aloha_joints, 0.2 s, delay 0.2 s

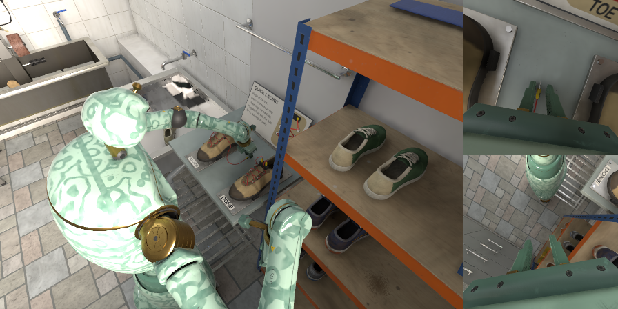R joints 121 96 -88 132 -126 150 -154, 236 -423 288, -12 12 -99, 71 71 0, 34. L joints 73 13 -83 60 80 -81 -101, 600 70 18, 29 2 -96, 8 -100 0, 21. Torso joints 338. Base. Camera 29 -574 974, 39 54 -74, 80 -60 -2
[1.271, 0.233, -1.453, 1.053, 1.401, -1.422, -1.766, 0.19, 2.119, 1.676, -1.542, 2.309, -2.191, 2.617, -2.680, 0.31, 0.338, 0.000, 0.000, 0.000]

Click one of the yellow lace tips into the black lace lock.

[1.235, 0.410, -1.641, 1.559, 0.847, -1.412, -1.213, 0.19, 2.120, 1.674, -1.545, 2.307, -2.183, 2.611, -2.677, 0.31, 0.338, 0.000, 0.000, 0.000]
